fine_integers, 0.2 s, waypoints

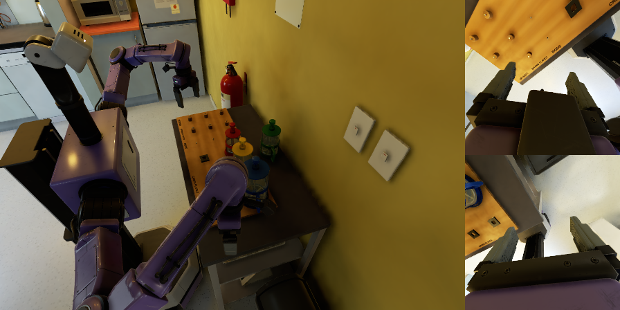R 389 -379 248, 0 0 -100, -30 -95 0, 94. L 388 290 248, 0 0 -100, -79 -61 -1, 94. Base. Camera 322 -675 818, 18 69 -70, 96 -29 -3
38874,-37934,24769,-31055,4746,21,9400,38813,28968,24833,-28164,13820,-43,9400,0,0,0

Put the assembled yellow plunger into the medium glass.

done
